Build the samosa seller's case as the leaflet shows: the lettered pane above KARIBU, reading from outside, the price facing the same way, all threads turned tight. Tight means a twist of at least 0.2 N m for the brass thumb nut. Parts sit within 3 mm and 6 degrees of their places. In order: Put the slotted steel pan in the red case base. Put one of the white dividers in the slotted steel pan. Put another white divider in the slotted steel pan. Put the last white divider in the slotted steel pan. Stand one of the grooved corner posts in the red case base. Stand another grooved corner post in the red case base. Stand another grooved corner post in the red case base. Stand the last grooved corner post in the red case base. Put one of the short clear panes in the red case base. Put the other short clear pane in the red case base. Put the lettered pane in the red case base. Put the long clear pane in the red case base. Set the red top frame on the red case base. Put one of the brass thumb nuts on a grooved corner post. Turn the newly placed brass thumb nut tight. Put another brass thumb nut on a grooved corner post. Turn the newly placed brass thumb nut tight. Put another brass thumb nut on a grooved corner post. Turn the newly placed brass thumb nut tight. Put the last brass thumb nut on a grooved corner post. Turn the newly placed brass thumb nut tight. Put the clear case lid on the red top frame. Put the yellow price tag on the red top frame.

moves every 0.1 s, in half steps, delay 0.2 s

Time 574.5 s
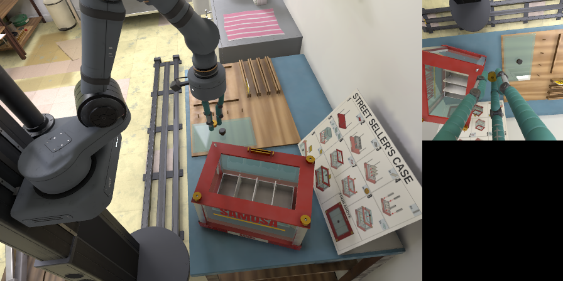C551 R485657391500600501433499574022e450538376

B501489500
hold
hold
hold
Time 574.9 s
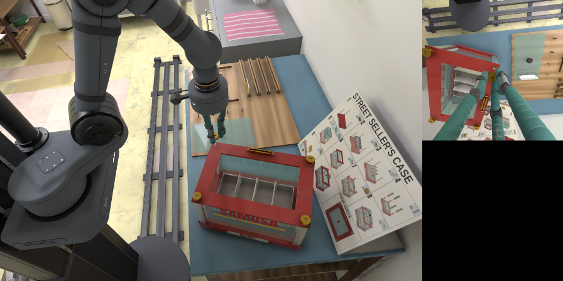C551 R486657383500600501433499574022e451538368

hold
R501500496
hold
hold
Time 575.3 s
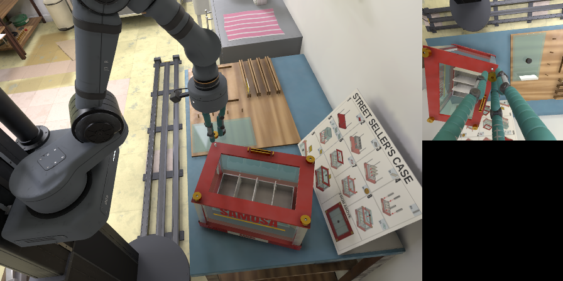C551 R486657384500600501433500574022e451538369

hold
hold
hold
hold
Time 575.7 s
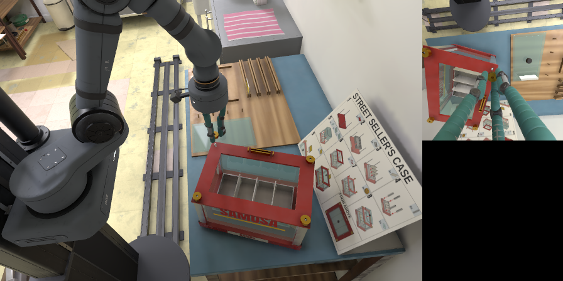C551 R486657384500600500433500574022e451538369

hold
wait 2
R500516500
R497530500
R497534500
